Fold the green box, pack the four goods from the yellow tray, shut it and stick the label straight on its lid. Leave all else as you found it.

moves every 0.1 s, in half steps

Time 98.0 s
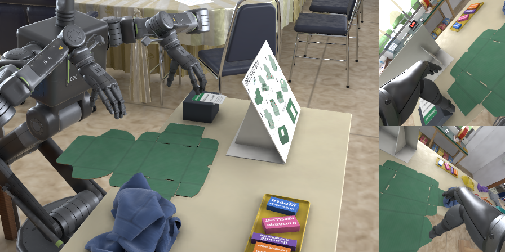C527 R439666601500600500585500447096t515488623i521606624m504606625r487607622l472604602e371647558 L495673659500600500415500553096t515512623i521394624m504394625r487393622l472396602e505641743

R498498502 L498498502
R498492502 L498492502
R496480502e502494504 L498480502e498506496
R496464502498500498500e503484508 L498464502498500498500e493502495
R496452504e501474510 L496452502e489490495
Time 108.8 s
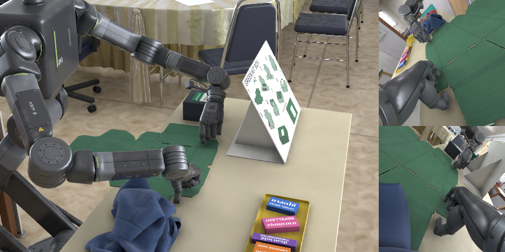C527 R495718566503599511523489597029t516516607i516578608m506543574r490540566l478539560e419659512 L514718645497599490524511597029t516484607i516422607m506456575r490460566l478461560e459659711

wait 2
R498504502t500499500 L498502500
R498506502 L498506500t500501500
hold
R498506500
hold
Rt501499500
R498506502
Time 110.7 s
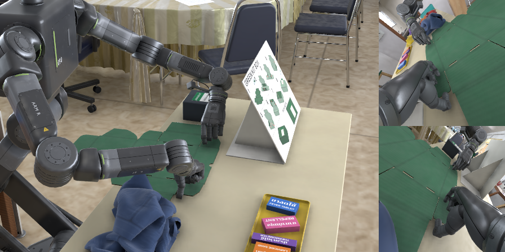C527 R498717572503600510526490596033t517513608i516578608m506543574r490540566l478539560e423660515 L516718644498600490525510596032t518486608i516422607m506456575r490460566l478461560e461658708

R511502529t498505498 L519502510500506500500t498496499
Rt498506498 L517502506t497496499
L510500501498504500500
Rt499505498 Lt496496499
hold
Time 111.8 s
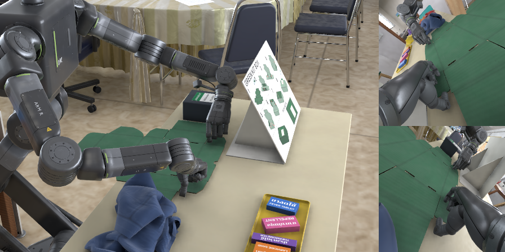C527 R499718574502600508528492596029t516517607i516578608m506543574r490540566l478539560e425661516 L520718647498600491528510596030t516484607i516422607m506456575r490460566l478461560e463657705

R501502512488498503500 L497500490
R501502514 L495500486
hold
hold
L497494488492500503500
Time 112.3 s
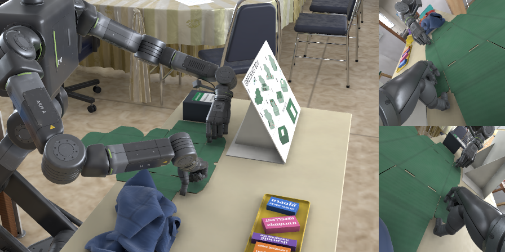C527 R499718574501600502528498596030t516516607i516577607m506543574r490540566l478539560e426660517 L520718647498600491527510596030t515484607i516422607m506456575r490460566l478461560e463657705

L497490488486500503500t499496498
L497488488482502506500t499496498
Ri500501502 L497484490479502506500
L497482490477502506500
L495482490475502507500
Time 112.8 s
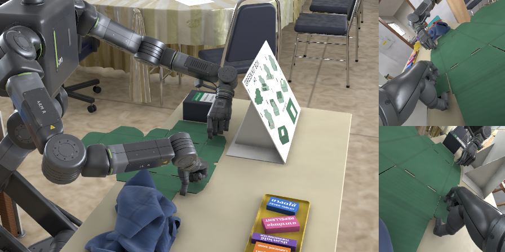C527 R499718574501600502528497596030t516516607i516577607m506543574r490540566l478539560e426660517 L520716646494597478526523594030t515485608i516422607m506456575r490460566l478461560e463658704

L495484488475502507500t500495497
R499500512502498500500t498505497i499501502 L495484488475502507500
R499496510514498497500 L495484488477502506500
R499490508527500493500 L495484488478502504500
R499486508529500491500i500501500 L495484486482502504500
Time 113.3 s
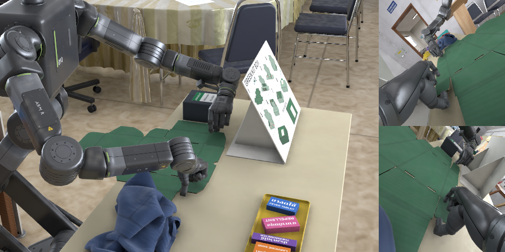C527 R499718574503599511528488595030t516516607i516578609m506543574r490540566l478539560e424661516 L520711646488590458525544586027t516482606i516422607m506456575r490460566l478461560e463659702

R499482508525500491500t498504497i500500499 L494484484486500503500t500499499
R499482510523498494500 L495490486490500503500
R499482510525498493500e488510501 L495494488
R499482510525500493500 L495496488494502503500t499500499
R501482512525500491500 L495496486t499501500
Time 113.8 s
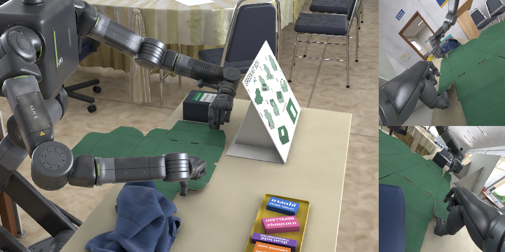C527 R499714574509594532527467590029t515517606i516578608m506543574r490540566l478539560e419664515 L520708645487587452523550583027t516482606i516422607m506456575r490460566l478461560e464658701

R499484512523498494500t500503498 L495496486
R499484514521498494500 L495498488496502500500
R499484514518498496500t500502498 L495498488
R502484516516500496500 L495496488496500500500t499500499
R502478520514500497500 L492488485492500503500
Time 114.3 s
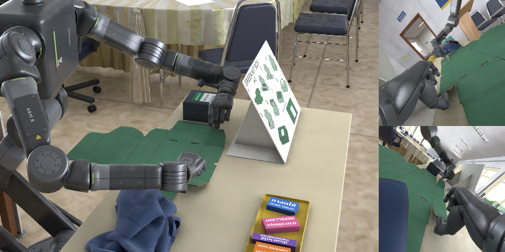C527 R500709574514587546525452584028t515518606i516578608m506543574r490540566l478539560e416667516 L519707644486586451523551583029t516484607i516422607m506456575r490460566l478461560e463659701

R502474524514498497500t500500499 L492480479488500503500e498502502
R503472528512498497500 L489474467490502503500t499500500
R503476532510498497500t500498500 L485478455492502503500
R508476537508500497500 L485484449t500501500
R510476541506500497500t500497501 L483494449
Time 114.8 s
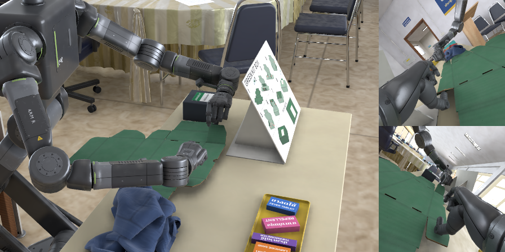C527 R501703581516583554523444579028t515518606i516578608m506543574r490540566l478539560e417668518 L517701635484582445523557579029t515483607i516422607m506456575r490460566l478461560e462660701

R511486547t501498501 L483506451
R511500549502500500500 L483518451t501501500
R511510551e523508524 L485526453
R511518547 L486532459
R510524543 L489538469
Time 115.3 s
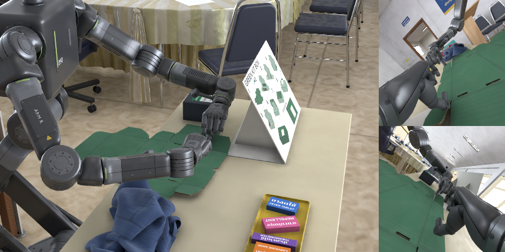C527 R505704594516582555523442579029t516516607i516578608m506543574r490540566l478539560e422670524 L513707623484582445523557579030t516484607i516422607m506456575r490460566l478461560e461664695

R508530539 L492542479
R507538529 L495528490
R504542524 L498506498t500499500
R503528514 L499478508t499500500
R500508502 L504444522e500492542
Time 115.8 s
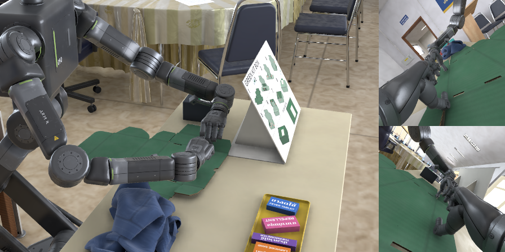C527 R507711601516582556522442578030t517516607i516578608m506543574r490540566l478539560e425674531 L512711620484583446523556579029t516484607i516422607m506456575r490460566l478461560e461665692

R495480490 L513434545e503482554
R492446479t499498500 L517448567500500500500e505478548
R486432457 L520468578504500498500e504476538
R477446436500500500500 L516484579510500497500e504476536
R474470422494500503500 L493494573514500497500
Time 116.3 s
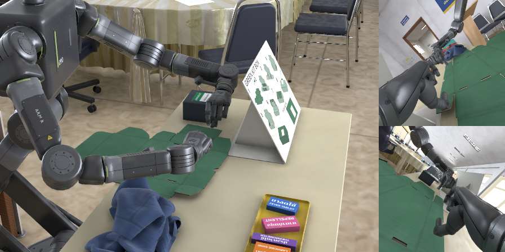C527 R504701592516582555523443579030t516516607i516578608m506543574r490540566l478539560e421669522 L517699637486584448523554581030t516484607i516422607m506456575r490460566l478461560e462659704

R472488424488498503500 L464494566516500496500
R458494440486498503500e467468451 L433492557516500496500
R438492462486500503500 L413490551516500494500
R414490487484500506500 L398494546518500494500
R398490504482500506500 L398500545520500496500
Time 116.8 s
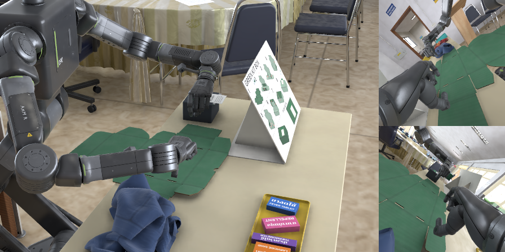C527 R491699579513589544524454585030t516516607i516578608m506543574r490540566l478539560e410661509 L500698652490592462525539588030t516484607i516422607m506456575r490460566l478461560e448660728

R391494513482500506500 L400512540524502496500
R393500515481500506500 L407526536527502493500e444472566
R395512515477500506500 L424548526531500491500e460476546
R401526516473498509500 L447562515531500493500
R421550516469498511500 L473546507520500496500
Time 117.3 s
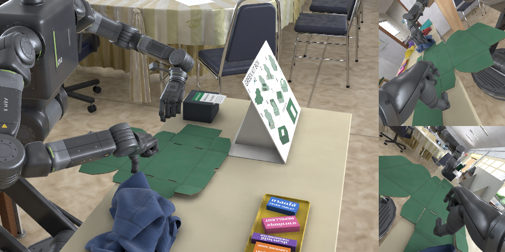C527 R462701582508597525527474593030t516516607i516578608m506543574r490540566l478539560e396650498 L479708662496599487527514595030t516484607i516422607m506456575r490460566l478461560e435655742

R449564513469500509500 L492516503
R475546509481500506500
R492516503492500503500
R500500500
hold
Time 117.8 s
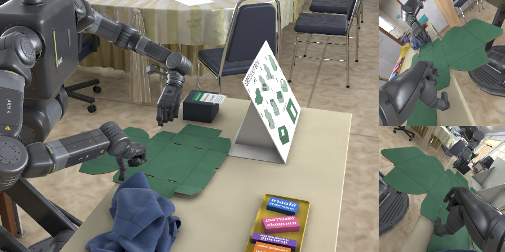C527 R455710583503599510528489596030t516516607i516578608m506543574r490540566l478539560e397653500 L478710662497599490527511596030t516484607i516422607m506456575r490460566l478461560e435655742

hold
hold
L500500498
R500500500
hold
R500500500 L500500500
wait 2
R489516487500506500500 L526510479
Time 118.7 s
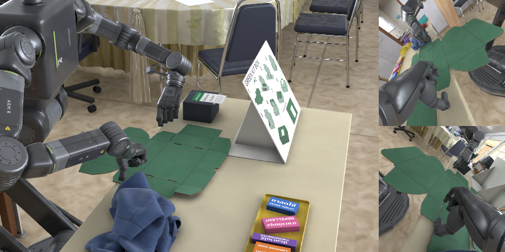C527 R455711583503599510527489596030t516516607i516578608m506543574r490540566l478539560e397653500 L478711662497599490527511596030t516484607i516422607m506456575r490460566l478461560e435655742

R481532476500514500500 L548522461500502500500
R488534477500526500500 L537530466502514500500
R501528490500532500500 L512534483502524500500
R504518502500522500500 L501526494500518500500
R503510506 L498514496
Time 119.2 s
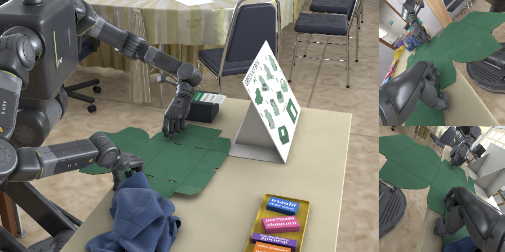C527 R453718579505599510545489588030t516516607i516578608m506543574r490540566l478539560e391652499 L484718655496599490538511592030t516484607i516422607m506456575r490460566l478461560e443661731

R503506512t500501500 L495506492
R508504519 L492504485
R510504523500500500500 L490504479t501500500
R508502521 L492502479500500500500
R505502514 L493502487
